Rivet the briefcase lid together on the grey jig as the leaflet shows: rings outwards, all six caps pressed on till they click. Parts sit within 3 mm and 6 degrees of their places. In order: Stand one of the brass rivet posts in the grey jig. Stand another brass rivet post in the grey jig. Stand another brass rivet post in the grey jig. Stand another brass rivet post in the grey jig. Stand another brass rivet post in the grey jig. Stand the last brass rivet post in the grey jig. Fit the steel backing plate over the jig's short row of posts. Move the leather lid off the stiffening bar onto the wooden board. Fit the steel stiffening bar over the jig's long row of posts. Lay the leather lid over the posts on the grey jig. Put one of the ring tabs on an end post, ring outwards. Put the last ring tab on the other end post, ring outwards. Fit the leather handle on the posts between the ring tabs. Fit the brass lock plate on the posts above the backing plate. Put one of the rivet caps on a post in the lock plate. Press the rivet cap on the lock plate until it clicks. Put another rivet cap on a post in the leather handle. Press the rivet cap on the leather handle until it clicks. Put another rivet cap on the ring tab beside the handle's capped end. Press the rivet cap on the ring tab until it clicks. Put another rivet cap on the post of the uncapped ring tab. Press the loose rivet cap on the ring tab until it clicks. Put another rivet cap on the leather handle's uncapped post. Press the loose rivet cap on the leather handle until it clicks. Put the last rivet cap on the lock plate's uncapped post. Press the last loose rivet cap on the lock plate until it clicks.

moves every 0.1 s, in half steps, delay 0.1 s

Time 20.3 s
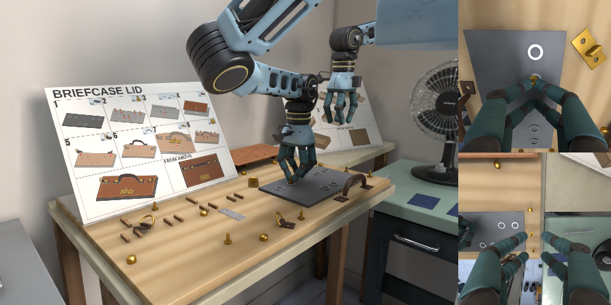C515 R582538479500600500574500567020t519482631i519518631m481518631r481483631e651462504 L543568443500600500433500574000t519507631i519490632m481495630r481507630e497498384

L502500499
L500502500
L500506500
L500508500
L501508497
L501508497
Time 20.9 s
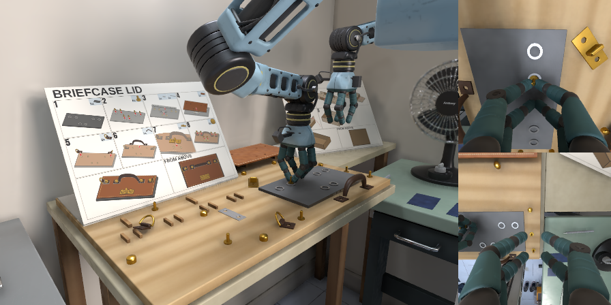C515 R582538479500600500574500567020t519482631i519518631m481518631r481483631e651462504 L543570443500600500433500574000t519507631i519490632m481495630r481507630e498498384

hold
hold
hold
L499498496
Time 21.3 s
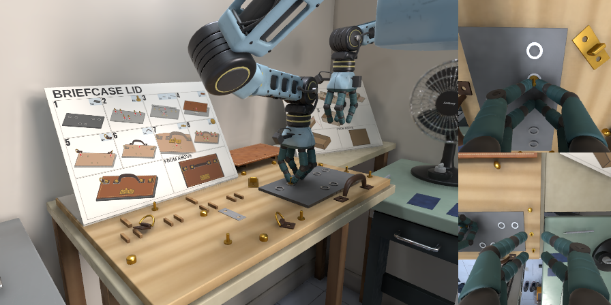C515 R582538479500600500574500567020t519482631i519518631m481518631r481483631e651462504 L543570443500600500433500574000t519507631i519491631m481495630r481507630e498498384

L499494496
hold
hold
L501500497
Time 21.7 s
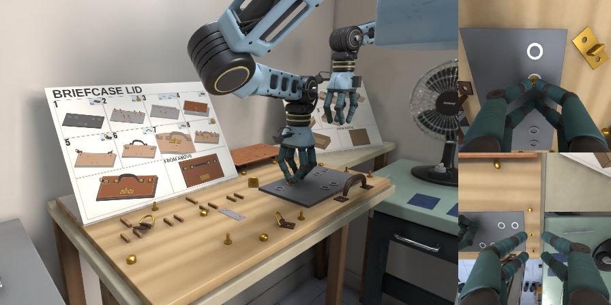C515 R582538479500600500574500567020t519482631i519518631m481518631r481483631e651462504 L543569443500600500433500574000t519507631i519490631m481495630r481507630e498498384

L501502497
L501506497
L499506498
hold
